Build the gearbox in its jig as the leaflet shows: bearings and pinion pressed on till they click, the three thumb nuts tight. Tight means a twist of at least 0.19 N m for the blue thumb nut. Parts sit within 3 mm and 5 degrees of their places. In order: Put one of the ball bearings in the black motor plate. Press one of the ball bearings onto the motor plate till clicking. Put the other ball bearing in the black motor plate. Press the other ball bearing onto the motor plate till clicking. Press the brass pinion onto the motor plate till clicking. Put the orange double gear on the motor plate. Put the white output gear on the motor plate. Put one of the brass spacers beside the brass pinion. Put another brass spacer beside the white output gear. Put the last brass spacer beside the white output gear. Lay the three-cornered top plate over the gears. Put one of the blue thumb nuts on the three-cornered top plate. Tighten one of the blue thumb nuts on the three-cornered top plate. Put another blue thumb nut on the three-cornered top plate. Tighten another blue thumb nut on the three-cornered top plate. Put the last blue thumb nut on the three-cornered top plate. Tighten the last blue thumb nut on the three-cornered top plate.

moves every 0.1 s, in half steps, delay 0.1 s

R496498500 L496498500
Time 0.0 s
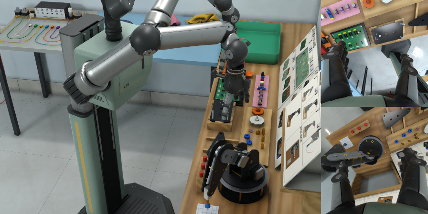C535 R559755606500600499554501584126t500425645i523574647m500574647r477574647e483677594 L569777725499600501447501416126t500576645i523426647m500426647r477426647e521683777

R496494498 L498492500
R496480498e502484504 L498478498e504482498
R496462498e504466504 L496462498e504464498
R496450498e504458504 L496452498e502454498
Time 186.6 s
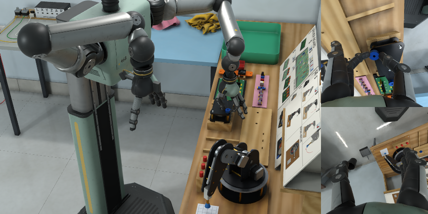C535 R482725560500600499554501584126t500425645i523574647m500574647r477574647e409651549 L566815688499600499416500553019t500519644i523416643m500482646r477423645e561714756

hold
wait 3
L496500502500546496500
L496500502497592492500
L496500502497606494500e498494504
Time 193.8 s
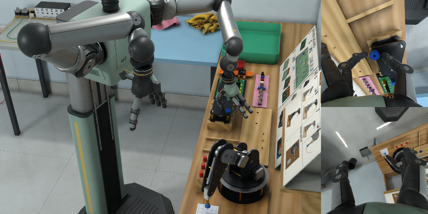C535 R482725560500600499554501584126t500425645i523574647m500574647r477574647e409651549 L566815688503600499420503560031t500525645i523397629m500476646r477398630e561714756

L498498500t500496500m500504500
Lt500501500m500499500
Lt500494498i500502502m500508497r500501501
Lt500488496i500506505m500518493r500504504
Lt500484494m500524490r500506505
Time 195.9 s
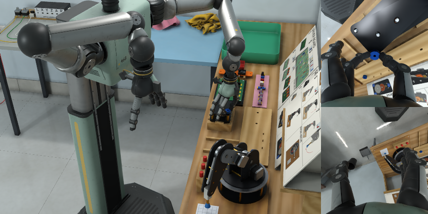C535 R482725560500600499554501584126t500425645i523574647m500574647r477574647e409651549 L566815688497600499592503539018t500519644i523422645m500483646r477420644e562711755

L500498500498608498500
L498498500500608498500
L498498500500608498500
L498498498500608498500e508488483
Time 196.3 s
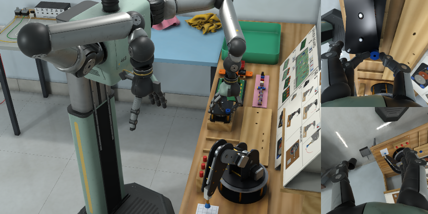C535 R482725560500600499554501584126t500425645i523574647m500574647r477574647e409651549 L566815688497600501595503468018t500519644i523422645m500483646r477421645e563710753

L498498498498610498500
L498498498498608498500
L498498498498608498500
L498498498500608498500e505490491
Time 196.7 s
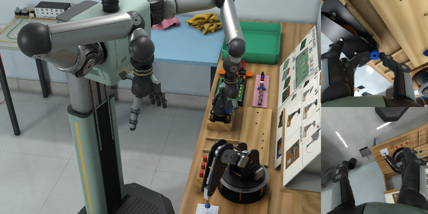C535 R482725560500600499554501584126t500425645i523574647m500574647r477574647e409650549 L566815688498600502541503409018t500519644i523422645m500483646r477421645e564708751

L498498498500608498500
L498498498498610498500
L498498498498608498500e502490498
L496498498498600498500
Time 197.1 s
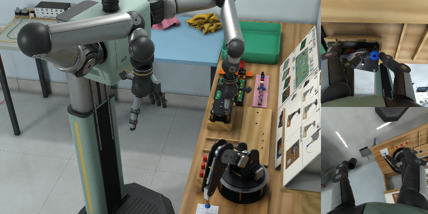C535 R482725560500600499554501584126t500425645i523574647m500574647r477574647e409650549 L566815688500600503461503408018t500519644i523422645m500483646r477421645e564706750

L496498498500562498500
hold
hold
hold
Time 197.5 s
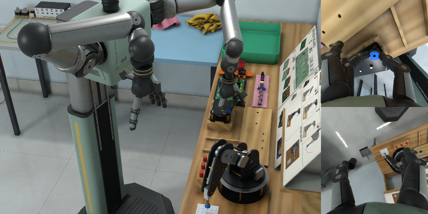C535 R482725560500600499554501584126t500425645i523574647m500574647r477574647e409651549 L566815688502600502422503437018t500519644i523422645m500483646r477421645e564705749

Lt500493498m500512496
L498498498498496500500t500501500m500501500
L498498498498498500500m500499500
L498498500500494500500t500501500
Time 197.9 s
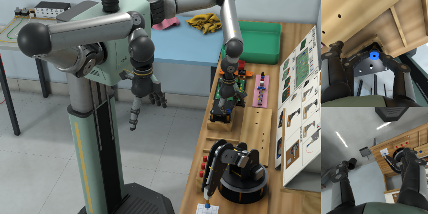C535 R482725560500600499554501584126t500425645i523574647m500574647r477574647e409651549 L566815688502600502423503437020t500519644i523422645m500482646r477421645e564705750

L498500500500454502500t500501500
L498500500500412502500t500501500i500498499m500500499r500498499e502504496
L498500502500394502500t500505500m500496500
L498498502500392502500
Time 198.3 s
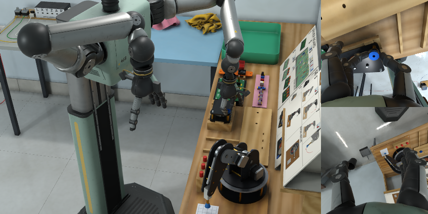C535 R482725560500600499554501584126t500425645i523574647m500574647r477574647e409650549 L566815688501600502448503415024t500521645i523422645m500479646r477421645e564706750

L498498504500390502500t500503500
L500498502502392502500t500502500i500490495r500491495e500506502
L498500502502392502500i500484491r500486492
L498498500500390502500t500501500r500484490
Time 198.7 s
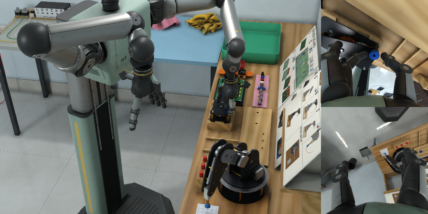C535 R481725560500600499554501584126t500425645i523574647m500574647r477574647e409650549 L566815688499600502528503404031t500524645i523419643m500476646r477418644e564707751

L498498502500392500500t500501500i500488492r500488491e497504506
L498498502502392500500i500491493m500499500r500492493
L498498500500392502500i500493494r500494495
L498500502500392502500r500495496
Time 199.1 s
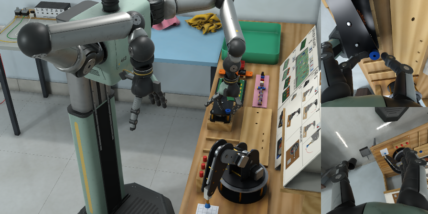C535 R482725560500600499554501584126t500425645i523574647m500574647r477574647e409650549 L566815688498600501590502456032t500525645i523402633m500476646r477402633e563709753

L498498502500390502500i500497498
L496498502500392502500e497502506
L498498500500392502500
L498498500500392502500
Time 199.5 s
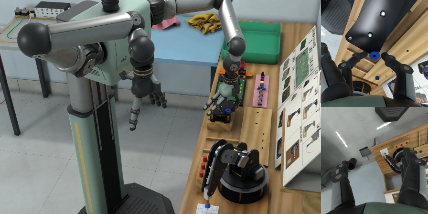C535 R482725560500600499554501584126t500425645i523574647m500574647r477574647e409650549 L566815688497600499593503537033t500526645i523397629m500475647r477397629e562711755

L498498500500392502500
L498498500500392502500
L498500500500392502500e500502500
L498498500502392500500
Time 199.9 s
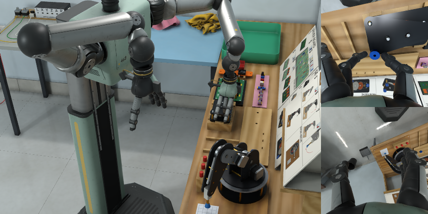C535 R482725560500600499554501584126t500425645i523574647m500574647r477574647e409650549 L566815688499600497536503593033t500526645i523397629m500475647r477397629e560713757

L498498500502390502500
L498498500500392502500
L498500500500392502500e502506496
L498498500500400500500
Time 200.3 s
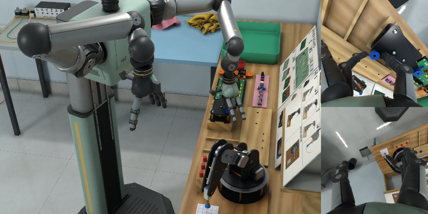C535 R482725560500600499554501584126t500425645i523574647m500574647r477574647e409651549 L566815688501600498446502584033t500526645i523397629m500475647r477397629e560714757

L498498500500436500500
hold
hold
hold
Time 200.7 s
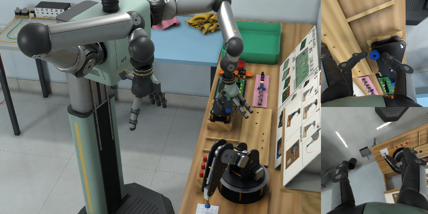C535 R482725560500600499554501584126t500425645i523574647m500574647r477574647e409651549 L566815688502600499419503558033t500526645i523397629m500475647r477397629e561715756

L498498500500500500500t500497500m500503500
Lt500494500m500507500
L498498500t500496500m500510500
Lt500496500m500505500
Lt500501500
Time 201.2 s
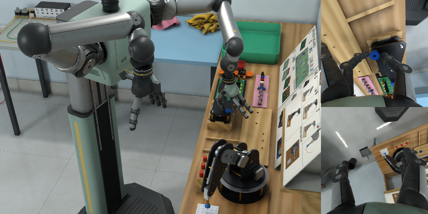C535 R482725560500600499554501584126t500425645i523574647m500574647r477574647e409651549 L566815688502600499419502558024t500522645i523397629m500481647r477397629e561715756

Lt500494499i500501501m500508497r500501501
Lt500489496i500504503m500517493r500504504
Lt500484494i500506505m500524489r500507506
Li500506505r500508506
Lt500485494i500506505m500523490r500507505
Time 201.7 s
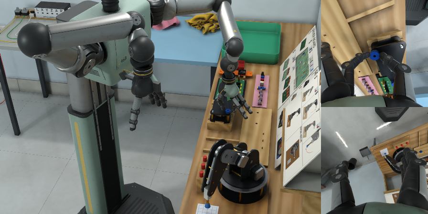C535 R482725560500600499554501584126t500425645i523574647m500574647r477574647e409651549 L566815688502600499419502558019t500520644i523402633m500483646r477402633e561715756

Li500506505r500506505
Lt500487496i500507505m500520492r500507504
L496498500500524500500t500492498i500506504m500513496r500507504
L496498500500568498500t500494499m500510497r500507504
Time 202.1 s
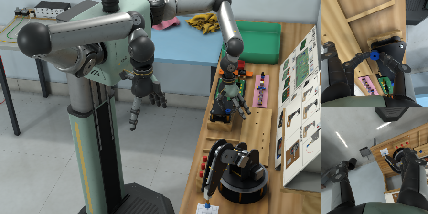C535 R482725560500600499554501584126t500425645i523574647m500574647r477574647e409651549 L566815688502600499420502560019t500520644i523409639m500483646r477411639e561715756

L498498500500600498500t500494498i500504502r500507504e502490500
L498498500500608498500t500492497i500504502m500513495r500507504
L498498500500608498500t500490497i500504502m500516494
L498498502500610498500t500488496i500505502m500518493
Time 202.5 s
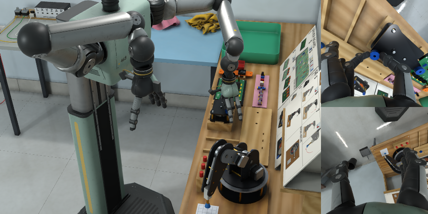C535 R482725560500600499554501584126t500425645i523574647m500574647r477574647e409650549 L566815688501600498480502598020t500520645i523414642m500483646r477419644e561713757

L498498502498610498500t500487495i500505502m500520492r500502501e502490498
L498498500500610498500t500485494i500505502m500522490
L500498500500608498500i500504502m500523490
L500498500500610500500r500501500
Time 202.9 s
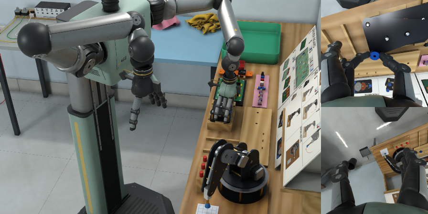C535 R482725560500600499554501584126t500425645i523574647m500574647r477574647e409651549 L566815688499600498559502581019t500520645i523420644m500484646r477421645e561712756

L500498500500610498500e507490489
L498498498500608498500
L498498498500610498500
L498498498498610498500
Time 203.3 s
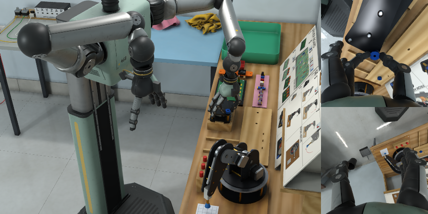C535 R482725560500600499554501584126t500425645i523574647m500574647r477574647e409651549 L566815688497600500599503510019t500520644i523422645m500484646r477422645e562710754

L498498498498608498500e507490485
L498498498500608498500
L498498496500608498500
L498498496500610498500
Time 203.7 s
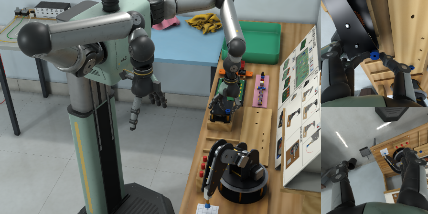C535 R482725560500600499554501584126t500425645i523574647m500574647r477574647e409650549 L566815689498600502575503433019t500520644i523422645m500483646r477422645e563709752

L498498496498608498500e505492489
L496498496498610498500
L496498496498610498500
L496500496500608498500e505490489
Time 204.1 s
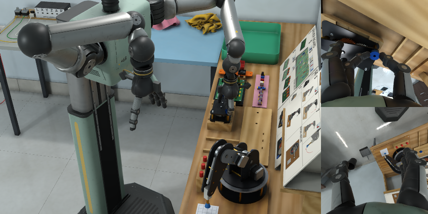C535 R482725560500600499554501584126t500425645i523574647m500574647r477574647e409651549 L566815688500600503491503400019t500519644i523422645m500483646r477422645e564707750

L496498496500608498500
L494498497498610498500
L494500499498586498500
L496498498498540500500
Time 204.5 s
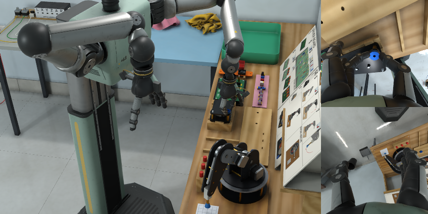C535 R482725560500600499554501584126t500425645i523574647m500574647r477574647e409650549 L566815688502600502429503430019t500519644i523422645m500483646r477422645e564705749

hold
L496500498500500500500
hold
hold
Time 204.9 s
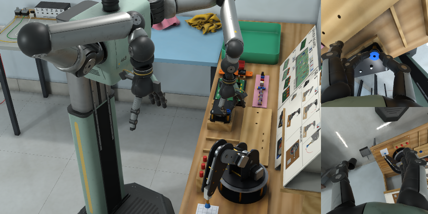C535 R482725560500600499554501584126t500425645i523574647m500574647r477574647e409650549 L566815688502600502422503438019t500519644i523422645m500483646r477422645e564705750

L496498498500496500500t500493498m500512496
Lt500501500m500501500
Lm500499500
L496500498498494500500t500501500
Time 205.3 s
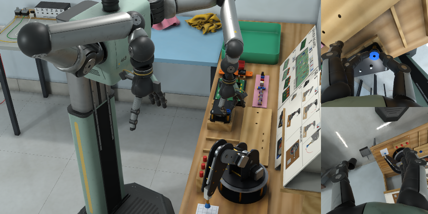C535 R482725560500600499554501584126t500425645i523574647m500574647r477574647e409650549 L566815688502600503423503437021t500520645i523422645m500481647r477422645e564705749

L496500500498456502500t500501500e502498496
L498498502500412502500m500501500
L498498502502392502500t500505500i500498499m500497499r500498499
L498498502500392502500t500505500i500487493m500496499r500488493
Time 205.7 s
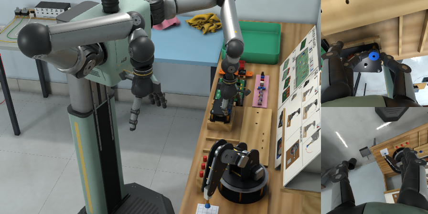C535 R482725560500600499554501584126t500425645i523574647m500574647r477574647e409651549 L566815688501600503457503410025t500521645i523422645m500479647r477422645e565705749

L498498502500392502500i500486492m500495499r500484491
L498500502500390502500i500486492m500498500r500484490e500504498
L498500500500390500500i500487491r500486491
L500498500502390500500i500489492r500491493
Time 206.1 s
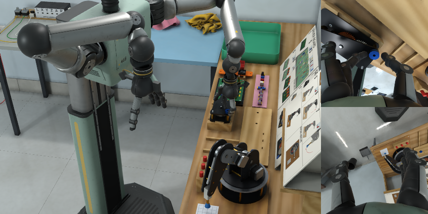C535 R482725560500600499554501584126t500425645i523574647m500574647r477574647e409651549 L566815688498600502538502408033t500526645i523407637m500475646r477406636e564707751

L498498504502390502500i500492494r500494495
L498498502500390502500
L498498502500392502500
L498498502500390502500i500498498r500499499e497502506
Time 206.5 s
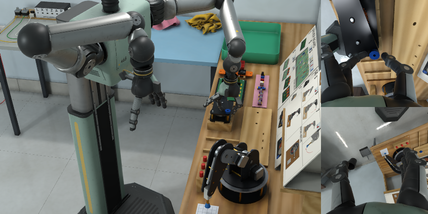C535 R482725560500600499554501584126t500425645i523574647m500574647r477574647e409651549 L566815688497600501597503477033t500526645i523399631m500475646r477398630e563710753

L498498500500392500500i500498498
L498498500500392500500
L496500500500390502500
L498498500500392502500
